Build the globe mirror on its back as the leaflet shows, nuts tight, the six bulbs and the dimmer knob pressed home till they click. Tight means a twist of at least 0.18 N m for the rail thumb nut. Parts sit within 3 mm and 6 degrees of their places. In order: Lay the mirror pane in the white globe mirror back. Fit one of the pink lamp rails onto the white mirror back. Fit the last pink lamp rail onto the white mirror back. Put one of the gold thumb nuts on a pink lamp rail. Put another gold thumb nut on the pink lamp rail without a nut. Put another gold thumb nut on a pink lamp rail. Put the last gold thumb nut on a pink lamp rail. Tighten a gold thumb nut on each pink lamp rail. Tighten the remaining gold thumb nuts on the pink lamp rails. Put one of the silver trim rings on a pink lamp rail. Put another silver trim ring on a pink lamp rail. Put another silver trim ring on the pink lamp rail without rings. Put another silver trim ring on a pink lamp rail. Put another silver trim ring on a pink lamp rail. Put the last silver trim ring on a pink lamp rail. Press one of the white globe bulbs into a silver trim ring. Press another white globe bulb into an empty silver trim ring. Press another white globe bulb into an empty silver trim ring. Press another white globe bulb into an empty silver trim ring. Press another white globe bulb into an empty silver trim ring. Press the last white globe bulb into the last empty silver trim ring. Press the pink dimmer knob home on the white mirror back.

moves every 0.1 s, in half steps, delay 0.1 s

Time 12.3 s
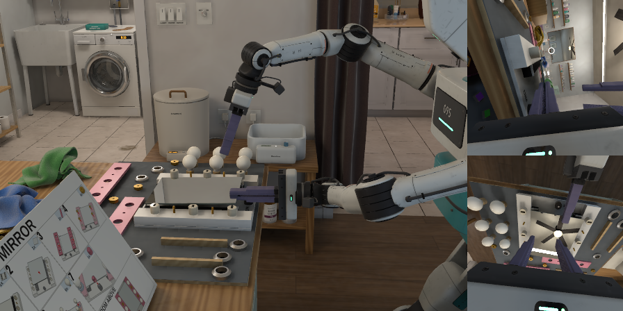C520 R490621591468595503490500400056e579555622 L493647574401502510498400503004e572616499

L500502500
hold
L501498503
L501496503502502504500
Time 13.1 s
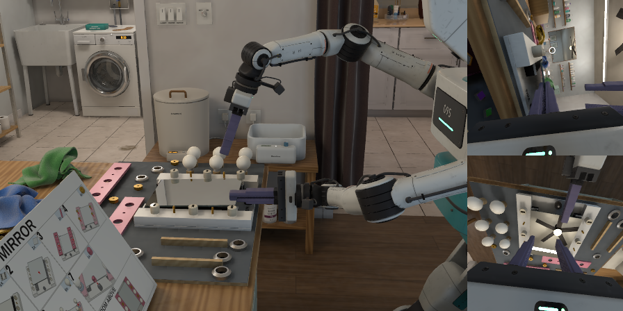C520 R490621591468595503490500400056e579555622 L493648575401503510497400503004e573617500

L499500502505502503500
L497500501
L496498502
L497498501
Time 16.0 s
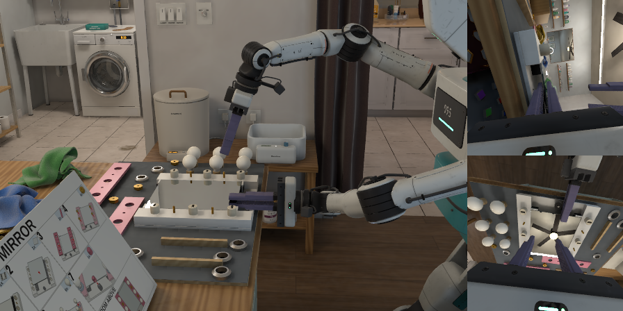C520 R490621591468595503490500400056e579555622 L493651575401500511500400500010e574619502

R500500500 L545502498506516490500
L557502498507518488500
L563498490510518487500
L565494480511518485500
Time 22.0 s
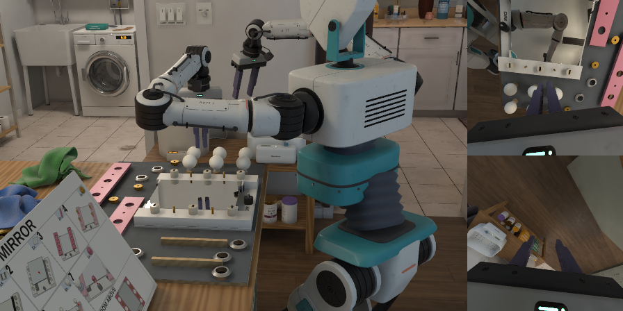C520 R503621739481595526419500442056e586555694 L471630623500600500401500484011e450581554

hold
L485502498500500500540
L466504499500502500540
L439510497500504500540
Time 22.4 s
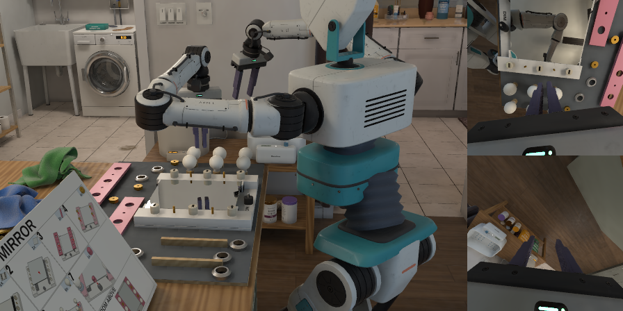C520 R503621739481595526419500442056e586555694 L470630623500600500401500484011e450582553

L414514497500508500540
L399516495500512500540
L395514495500514500540
L394516496501514503525
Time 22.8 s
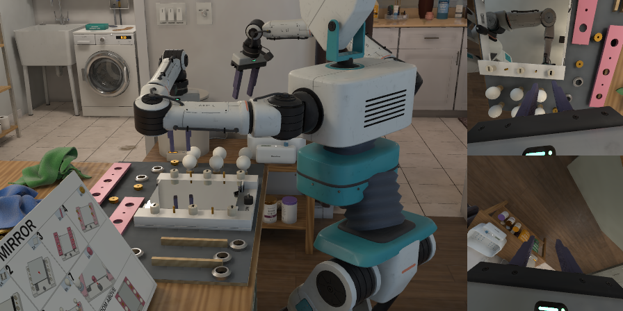C520 R503621739481595526419500442056e586555694 L453633622501600500401501490047e450584550

L392516495501514503500
L392516495501516503500e499496513
L392516495501516503500
L391514497501514503500
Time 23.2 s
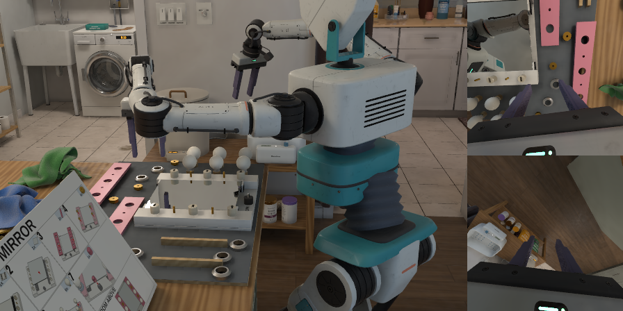C520 R503621739481595526419500442056e586555694 L429636621501600500400501501072e450585551

L394516496499512502500
L403520497501508503500
L418526499
L447526500
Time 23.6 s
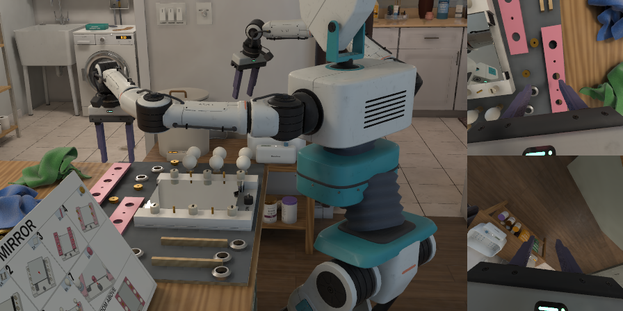C520 R503621739481595526419500442056e586556694 L407640620501600500400501510072e449585560

L476526502
L492518502
L496510502
L499504502
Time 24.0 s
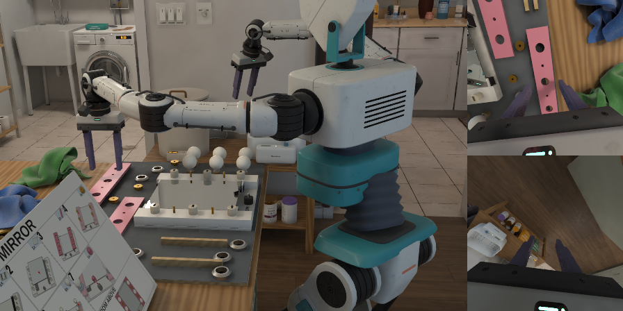C520 R503621739481595526419500442056e586556694 L399645619500600500401500510072e450587564

hold
hold
hold
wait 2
L501500498
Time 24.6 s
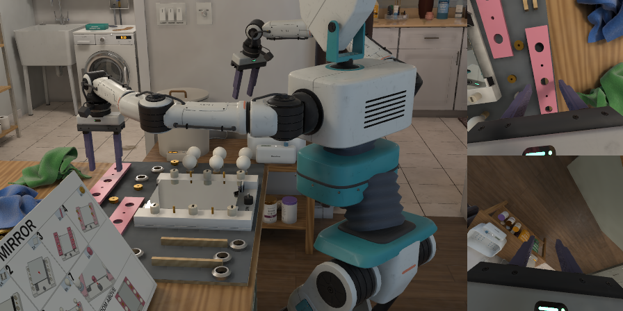C520 R503621739481595526419500442056e586556694 L399646620500600500401500510072e450587564

hold
hold
hold
L503512499
L504526498
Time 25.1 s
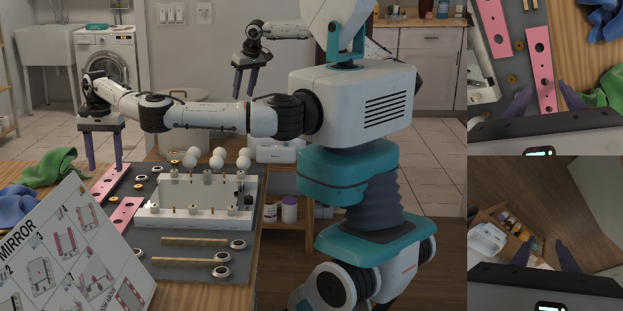C520 R503621739481595526419500442056e586556694 L399646619500600500401500510072e450587564

L502540497
L500544500500502500500
L500532500
L500516500500500500477
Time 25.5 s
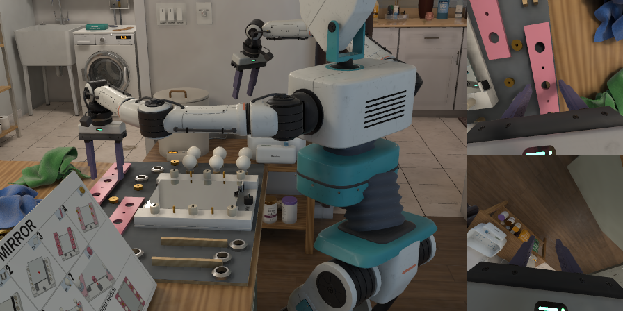C520 R503621739481595526419500442056e586556694 L400654619500600500401500511072e450590562

L500506500
hold
hold
L502500501
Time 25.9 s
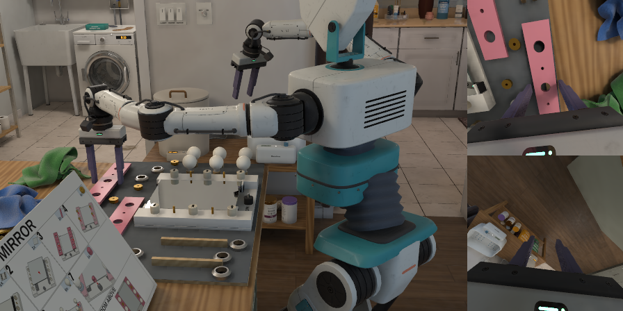C520 R503621739481595526419500442056e586556694 L400656619500600500401500511059e450591563

hold
L500498500
L500486500e499488502
L500466500e498480503
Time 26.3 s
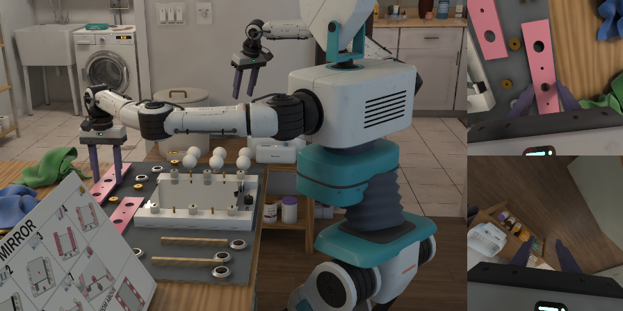C520 R503621739481595526419500442056e586556694 L400656619500600500401500511057e450591563

L503438499e502472501
L510420499e500468496
L533424498500506500500e500470477
L558444496500514500500
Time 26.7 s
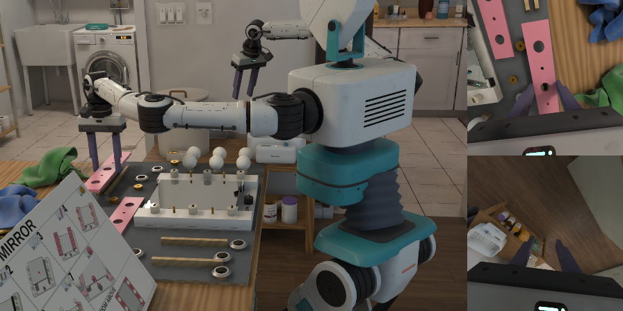C520 R503621739481595526419500442056e586555694 L401644619500600500401500511057e450586562

L578470492498534499500
L590490492499554497500
L594498494499562497500
L589500494499566497500
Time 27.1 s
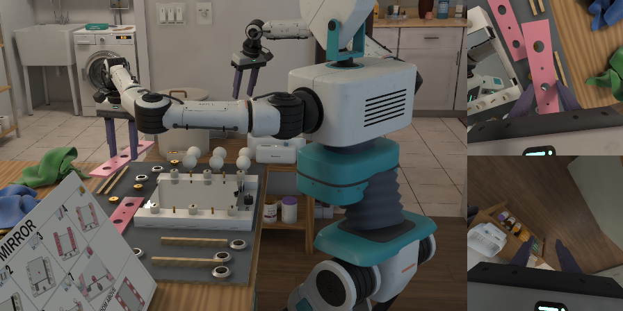C520 R503621739481595526419500442056e586555694 L417636618499600500406499535057e449584552

L588500495499568497500
L588500495499568497500
L587498493499566497500
L586498494501566498500e503498483
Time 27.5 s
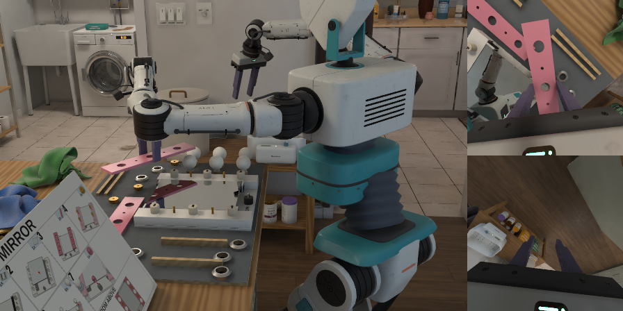C520 R503621739481595526419500442056e586555694 L436636617499600500435500576057e450585545

L586500494501568498500e503494488
L588498495499566497500
L592498493498562499500
L595502495498556499500
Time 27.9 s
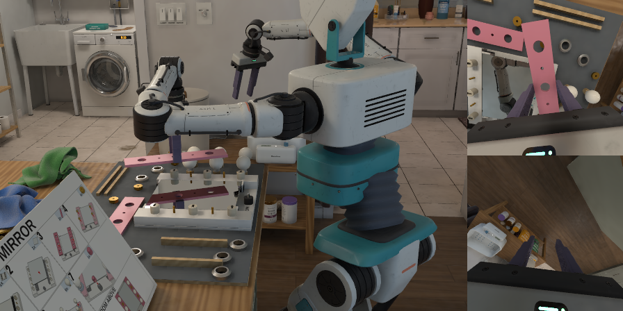C520 R503621739481595526419500442056e586555694 L455636615499600500481500598057e450585542

L588514495501536498500
L572526495501516498500
L541532496499506497500
L516530500
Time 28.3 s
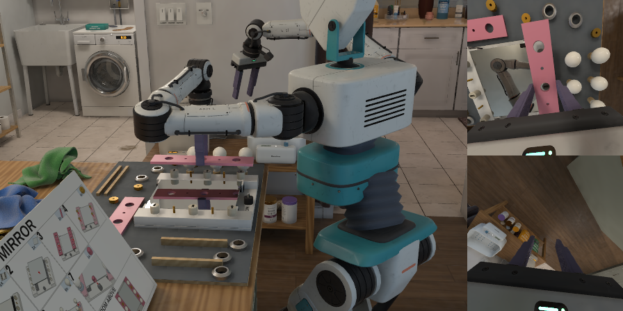C520 R503621739481595526419500442056e586555694 L474639614499600500510500600057e450586544

L503520499
L500510500
hold
hold
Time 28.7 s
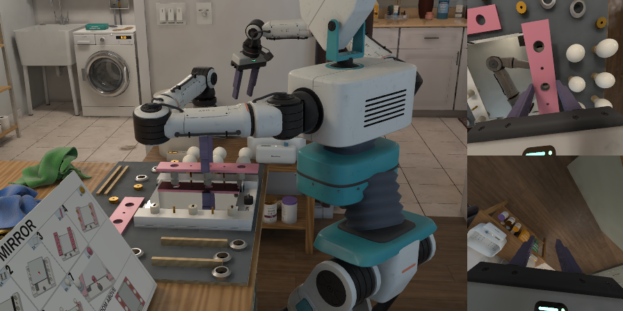C520 R503621739481595526419500442056e586555694 L476643614500600500511500599057e450588544

hold
L497500501
L497504501
L497508501
L499508502
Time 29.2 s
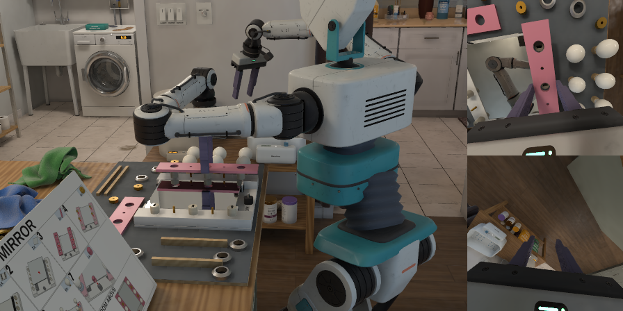C520 R503621739481595526419500442056e586555694 L476644614500600500510500599057e450588544

L500508500
L500508500
L500508500
L500508500
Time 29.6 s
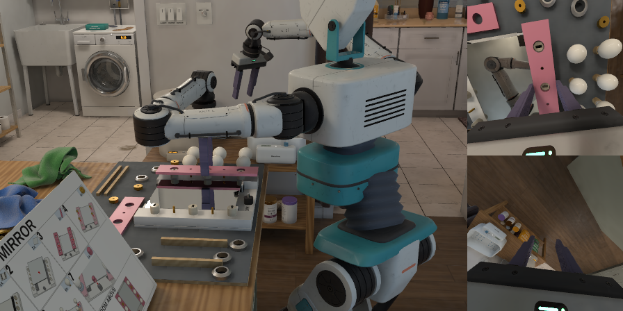C520 R503621739481595526419500442056e586555694 L475646614500600500510500599057e450589544

L500508500
L500508500
L500508500
L500508500
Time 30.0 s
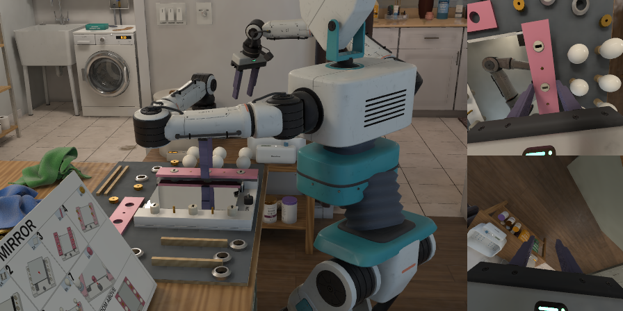C520 R503621739481595526419500442056e586555694 L475648614500600500510500599057e450589544

L500508500
L500508500
L500506500
hold
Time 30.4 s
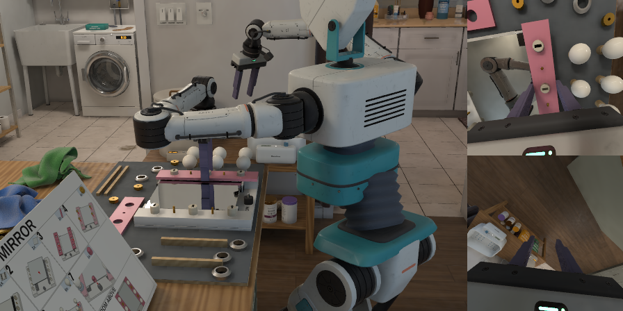C520 R503621739481595526419500442056e586555694 L475650614500600500510500599057e450590544

hold
L500502500500500500513
hold
hold
hold
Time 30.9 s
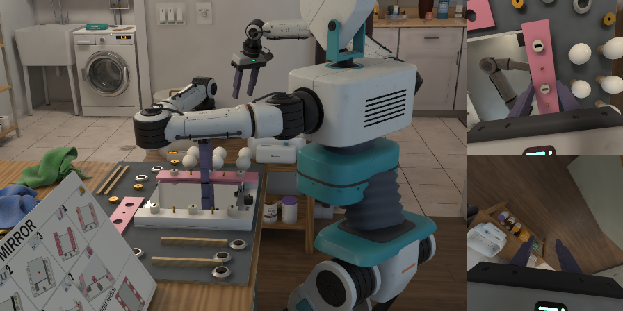C520 R503621739481595526419500442056e586555694 L475650614500600500510500599061e450590544

hold
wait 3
L500486500
L500468500
Re498500499 L500444500e500474504
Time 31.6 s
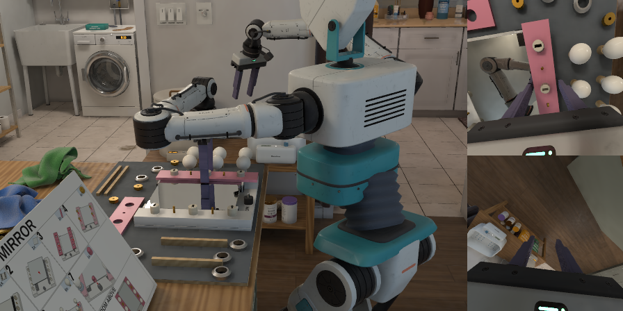C520 R503621739481595526419500442056e586555694 L475650614500600500510500599070e450590544

L500430500
L500440500
L500460500
L500482500
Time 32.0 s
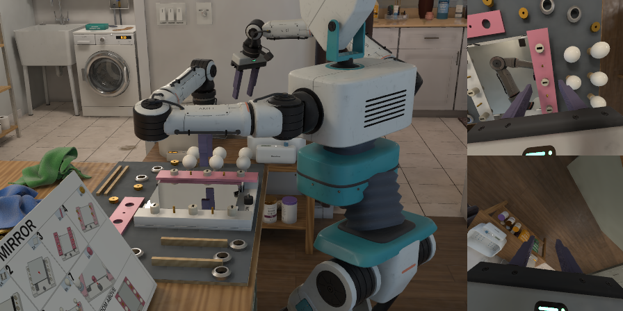C520 R503621739481595526419500442056e586555694 L475637614500600500510500599070e450585545

hold
hold
B500500501
B500500509
B500500522
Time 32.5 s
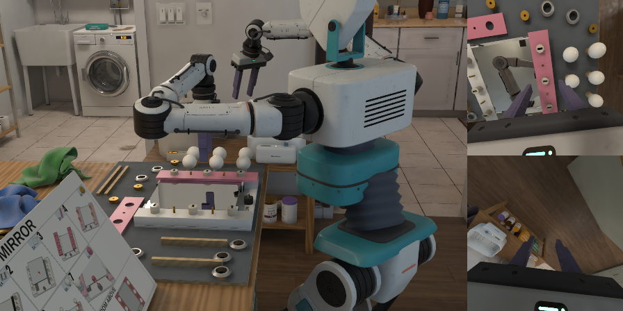C520 R503621739481595526419500442056e586555694 L475634614500600500510500599070e450584546

R497500498 L499500497 B500500538
B500500551
R498500496 L499500497500498500500 B500500561
B500500567
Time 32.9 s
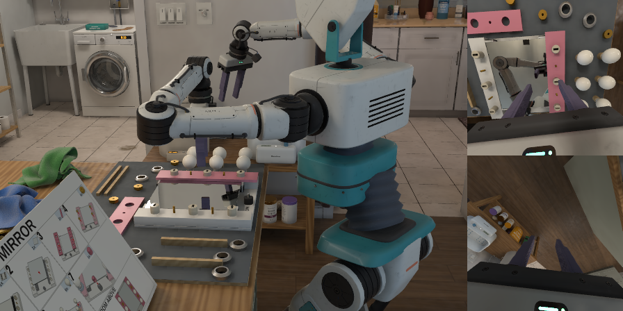C520 R487621730478595524426500433056e574555693 L473634603500600500500500600070e455584532

R498500499 B500500570
B500500568
R500500500 B500500561
B500500551
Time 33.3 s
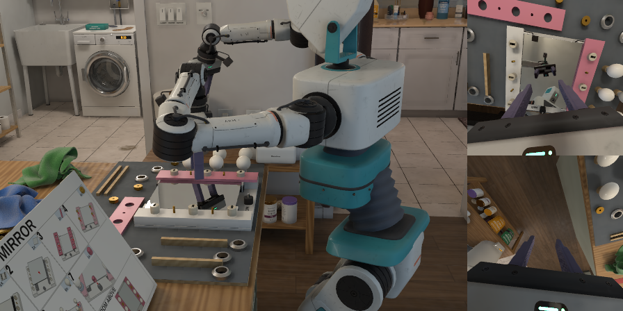C520 R458621707474595519441500419056e551555689 L471634579500600500478500598070e469584506

B500500539
R502500504 B500500525
L501500503
R502500504
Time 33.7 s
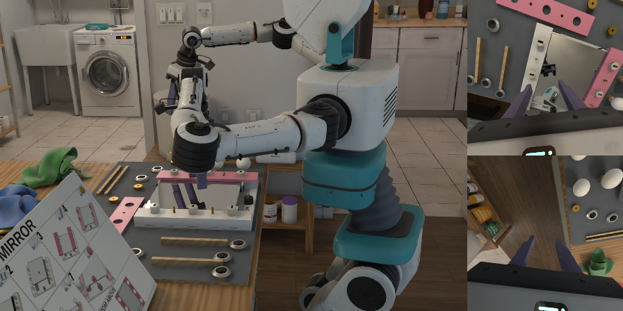C520 R444621690472595516452500412056e538555684 L473634565500600500466500594070e479584493

hold
hold
hold
R500500500 L488502497500498500495
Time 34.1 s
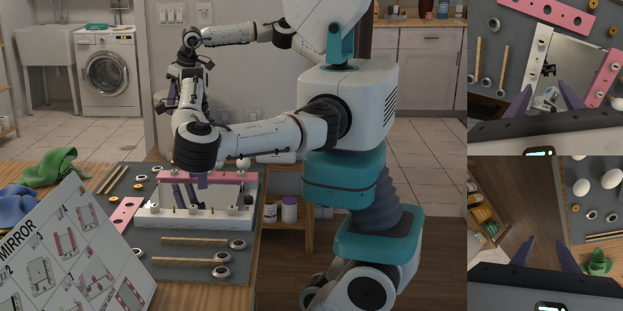C520 R444621691472595516452500413056e538555685 L473634566500600500466500594070e479584493

L472504496500494500500
L448508491500476500500
L425510489500456500500
L412514489500438500500
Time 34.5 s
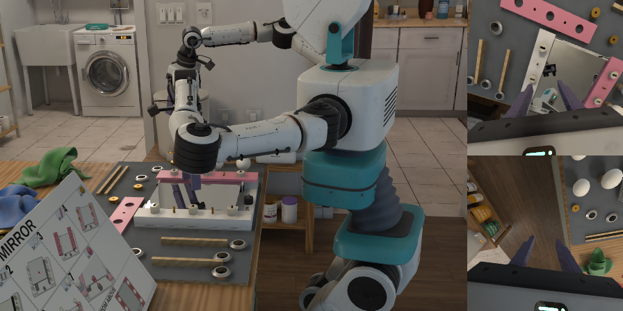C520 R444621691472595516452500412056e538555685 L467635565500600500458500591065e479585493

L404514486500426500500
L399514483501420503500
L399514483501420503500
Re498500499 L401516484499424502500e484496528
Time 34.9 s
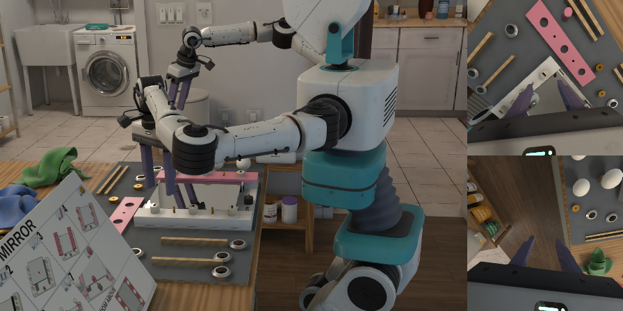C520 R444621691472595516452500412056e538555685 L446638562501600500418500557065e478586495

L402518485499434502500
L415522488501458503500
L433528489499482502500
L459528495
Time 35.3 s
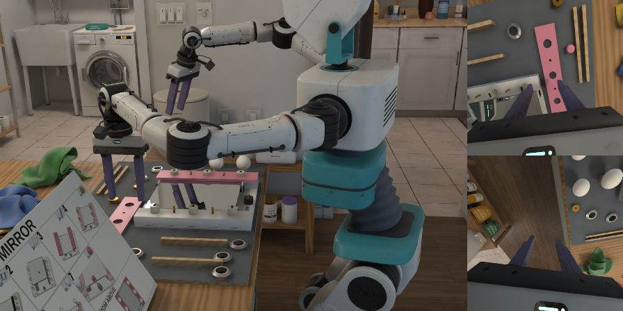C520 R444621691472595516452500412056e538555685 L426642558501600501401501513065e474587502

L484526500
L497516501
L500508500
L500504500
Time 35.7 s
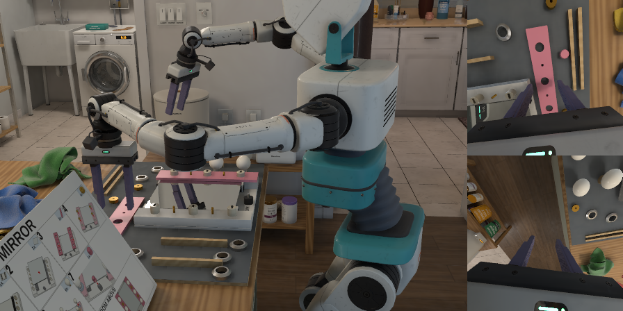C520 R444621691472595516452500412056e538555685 L420648557501600500401501511065e473588505

hold
hold
L501514498
L502528497
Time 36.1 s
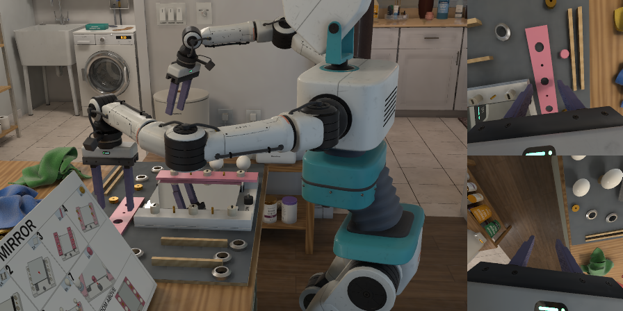C520 R444621691472595516452500412056e538555685 L420648557500600500401500512065e473589505

L499540497
L500542500
L502532501
L500518500502500501484
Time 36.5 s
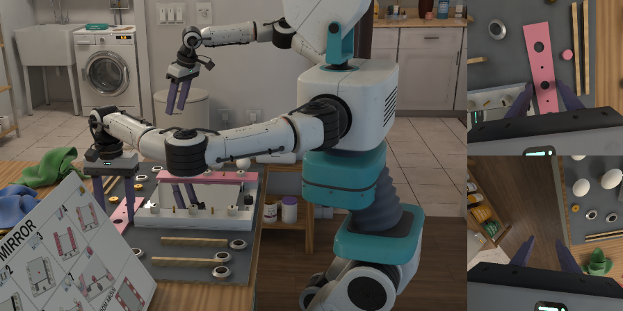C520 R444621691472595516452500412056e538555685 L420656557500600500401500512065e473592504

hold
hold
hold
L500500500
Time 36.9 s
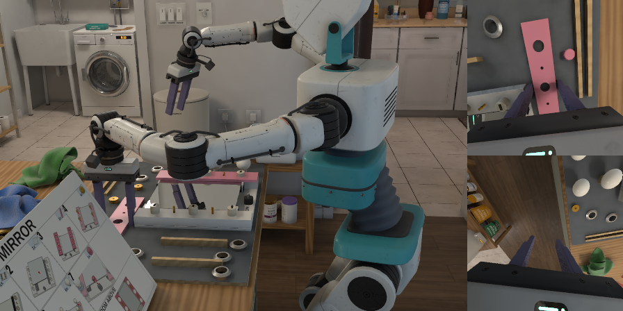C520 R444621691472595516452500412056e538555685 L420658557500600501401500512065e474593504

hold
L500498500
L500484500
L500466500
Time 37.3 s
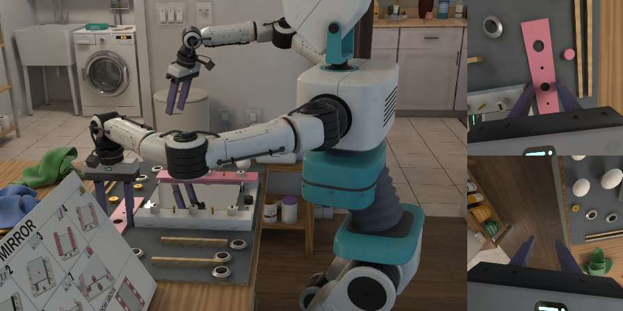C520 R444621691472595516452500412056e538555685 L420658557500600501401500512057e474593504

L504438500e499470497
L516420500500502500500
L536430498500518500500
L555452497498536499500
